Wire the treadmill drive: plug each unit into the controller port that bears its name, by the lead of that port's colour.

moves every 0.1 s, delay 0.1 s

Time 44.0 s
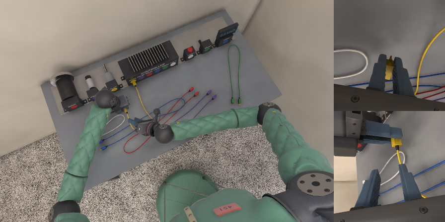C575 R455766307424551541564570531031e620744309 L445777325529595512588469537012e398740196

L503491491508497481500
L504490491508498481500
L503491491507498482500
L503491492507498483500
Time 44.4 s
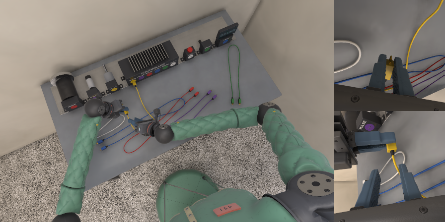C575 R456766307424551541564570531031e620744309 L446773322552582524575443535012e399744184

L502493494506498487500
L502495496504499492500
hold
hold
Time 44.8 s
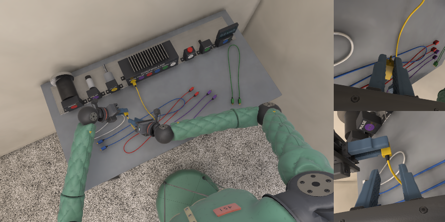C575 R456766307424551541564570531031e620744309 L447770320563571531564430531012e401746178

L501500499500500500500
L501500499
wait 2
L501500500
L502500500
hold
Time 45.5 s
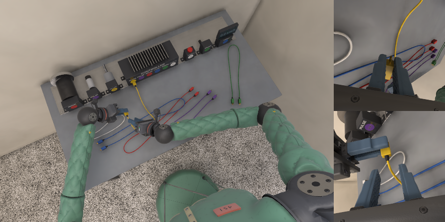C575 R455766307424551541564570531031e620744309 L447770320563571531564429531012e401746178

hold
hold
R496502504
R491504509
R486506515
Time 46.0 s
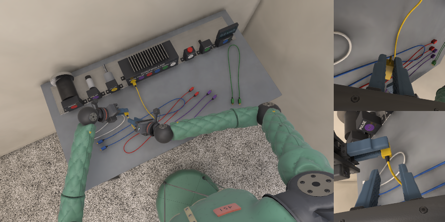C575 R454767309424551541564570531031e619744310 L447770320563571531564429531012e401746178

R484507516
R486507515500500501500
R489506512
R494503507
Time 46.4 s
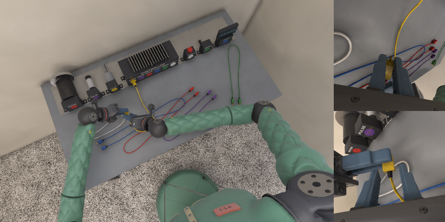C575 R448770315424550541563571531031e614744311 L447770320563571531564429531012e401746178

hold
hold
R501500499500500500469
hold
hold
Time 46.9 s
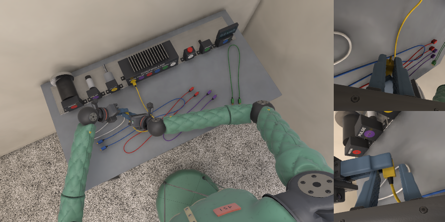C575 R447770316424550541563571531023e613744311 L447770320563571531564429531012e401746178

R501500499
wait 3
L501501500500500500516
hold
hold
L501500499
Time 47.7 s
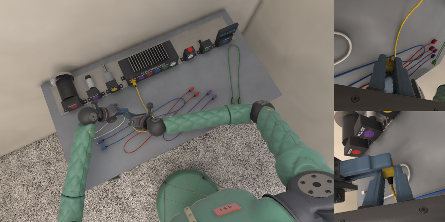C575 R447770316424550541563571531017e613744311 L447770320563571531564429531024e401746179

L500498498
L494493495
R501500500500500499500 L486487492500501501500e492494497
R499501503502500496500 L478485485499505503500e485488496
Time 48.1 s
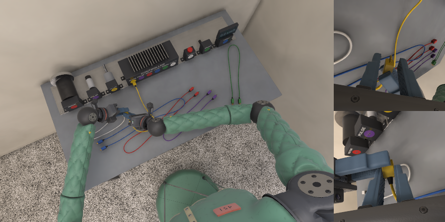C575 R447770316424550541563571531017e613743312 L445769319563571531564430531028e399745177

R496503507504500492500 L474488479498510505500e480483496
R493505512505500487500 L470493476498513507500
R492506516507500483500 L470497473497516509500
R491506517508500482500 L470499472497518510500
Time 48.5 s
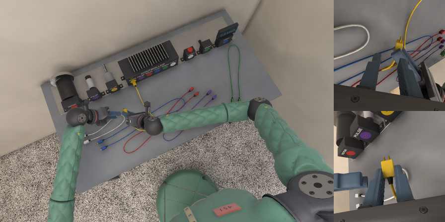C575 R444771320431557544572560535017e605739318 L434764310561576520573436523028e390737174

R491506516508500481500 L470500472498518510500
R492505517508500481500 L470500473499517510500
R492505517508500481500 L470500472499517511500
R492505518508500481500 L469499473500518511500e483480493
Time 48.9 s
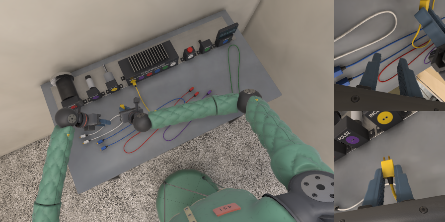C575 R440774327448567552584534542017e590733325 L422765299552585504585448505028e381727171

R492505518508500482500 L471500474500517510500
R491505519508500484500 L475500478501514508500
R491507520507500486500 L480499483501512507500
R491511522504500491500 L490499491
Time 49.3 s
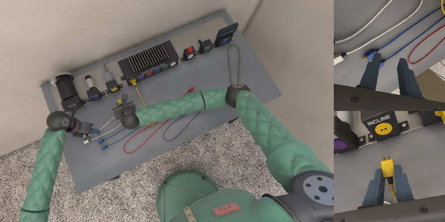C575 R436776335464571560589507544017e577727328 L410764289541591494590459485028e375720167

R490512523502500495500
R493510520
R494506514
R498503508 L501500499
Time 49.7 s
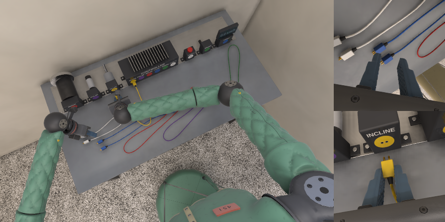C575 R432781343470572563590499544017e572726328 L409764287538592492590461482028e375719166

hold
R501500500
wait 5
R502499500
hold
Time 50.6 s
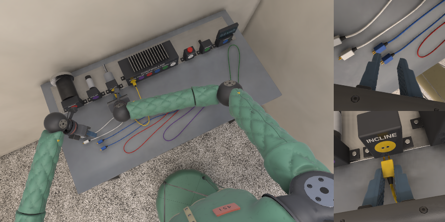C575 R431781344469572563590500544017e571726328 L409764287538592492590461482028e375719166

hold
hold
R501498501
R501497502500501500500
R500497503
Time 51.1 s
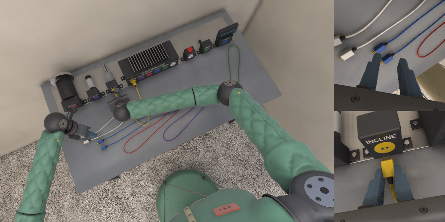C575 R431780345470572563590500544017e571725329 L409764287538592492590461482028e375719166

R499499504
R499500505
R499500506
R498500506
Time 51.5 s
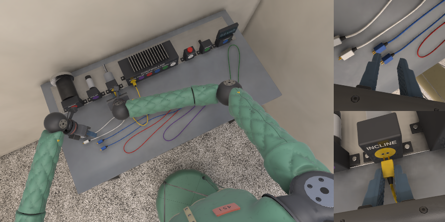C575 R430780347470572563590500544017e571725329 L409764287538592492590461482028e375719166

R497500507
R497500508
R497501509
R497501510
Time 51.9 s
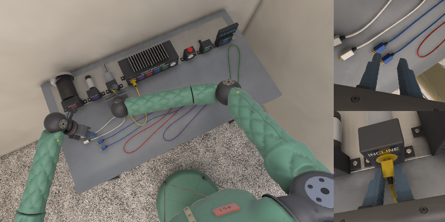C575 R429780349470572563590500544017e569724329 L409764287538592492590461482028e375719166

R497501510
R498501509
R498501509501500501500
R500500504
